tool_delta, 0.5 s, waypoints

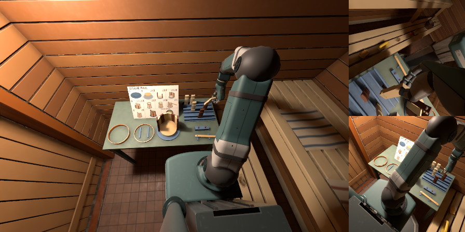R 279 629 540, -21 91 36, 17 40 -90, 7, tips 14 34 124, 24 54 126, 6 56 125. Base. Head -4 58. Camera 1744, 0 85 53, 100 0 0

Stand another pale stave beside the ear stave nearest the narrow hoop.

R406507497503447417493t503512497i498491497m500495498 B500500500
